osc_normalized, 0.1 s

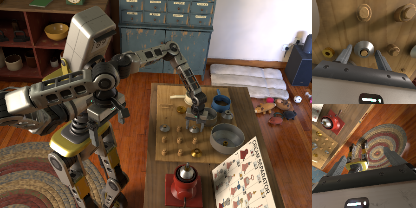R 354 -192 1330, 0 0 -100, 0 -100 0, 110. L 359 461 815, 0 0 -100, -94 -35 0, 68. Base. Camera 840 -676 2036, -41 63 -66, 82 57 4

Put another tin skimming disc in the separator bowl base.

[0.000, 0.000, 0.000, 0.000, 0.000, 0.000, -1.00, 0.000, 0.000, 0.000, 0.000, 0.000, 0.000, 0.02, 0.000, 0.000, 0.000]
